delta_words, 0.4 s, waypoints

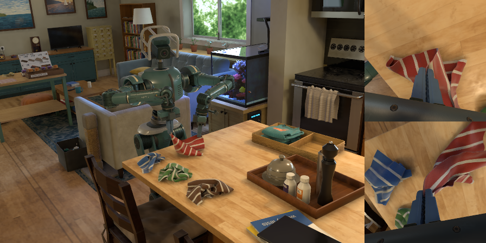R -95 683 1785, 2 100 1, 87 -3 49, 3. L 59 756 1897, -15 99 -2, 3 -2 -100, 2. Base. Camera 843, -2 33 94, 100 5 0

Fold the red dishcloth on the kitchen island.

R right 15 up 25 away 10 tipaway 6 cw 14 tipleft 2 open 2 L right 20 up 40 away 20 ccw 7 tipleft 4 close 2 B500500500
